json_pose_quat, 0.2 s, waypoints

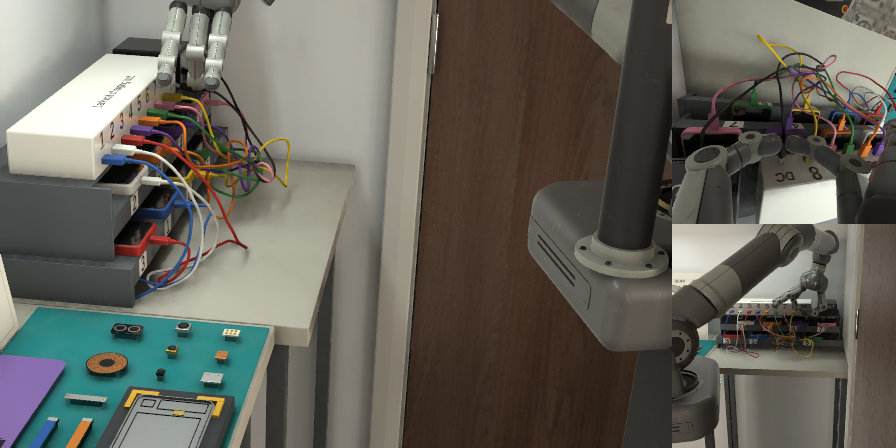R 495 544 1004, -25 10 -96, -95 15 26, 3, tips 0 -15 158, 30 125 156, 0 12 160, -30 125 156. Base. Camera -944 607 1415, 90 -17 -39, -17 -99 4
{"arm": {"position": [0.495, 0.544, 1.004], "rotation": [0.065, 0.641, -0.756, -0.119], "gripper": 0.003, "thumb": [0.000, -0.015, 0.158], "index": [0.030, 0.125, 0.156], "middle": [0.000, 0.012, 0.160], "ring": [-0.030, 0.125, 0.156]}, "base": [0.000, 0.000, 0.000]}

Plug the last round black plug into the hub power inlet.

{"arm": {"position": [0.495, 0.546, 1.003], "gripper": 0.000, "thumb": [0.000, -0.001, 0.149], "index": [0.030, 0.126, 0.156], "middle": [0.000, -0.010, 0.146], "ring": [-0.030, 0.125, 0.157]}}
